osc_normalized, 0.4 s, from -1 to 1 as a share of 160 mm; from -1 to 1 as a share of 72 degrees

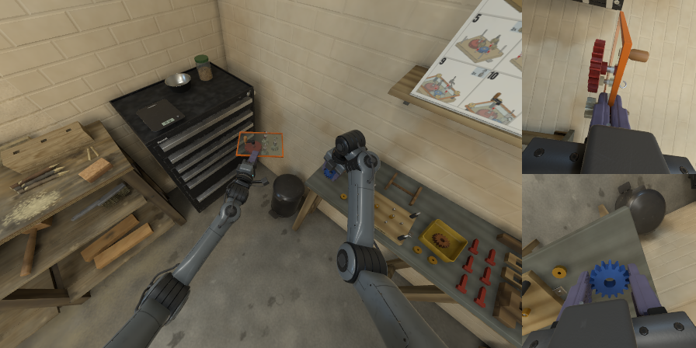R 650 -298 94, 12 -6 -99, 86 51 8, 51. L 735 24 113, 95 -30 0, 0 0 100, 6. Base. Head 0 56. Camera 231 0 707, 56 0 -83, 0 -100 0

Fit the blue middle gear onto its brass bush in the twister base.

[-0.010, 0.009, 0.001, 0.000, -0.002, 0.003, 0.16, 0.000, 0.000, 0.000, 0.000, 0.000, 0.000, 1.00, 0.000, 0.000, 0.000, 0.000, 0.000]
